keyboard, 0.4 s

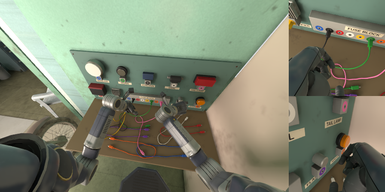R 228 588 416, 13 81 58, 96 -25 14, 25, tips 16 19 106, 16 74 107, 6 44 74, -10 40 66, -22 39 60. L -52 594 371, 61 78 -15, 33 -42 -84, 24, tips 16 -20 107, 16 -74 107, 7 -43 74, -10 -40 66, -22 -39 59. Base. Camera 757, 0 76 65, 100 0 0

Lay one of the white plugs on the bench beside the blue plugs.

R> d40 f80 w4 k1 e21 j6
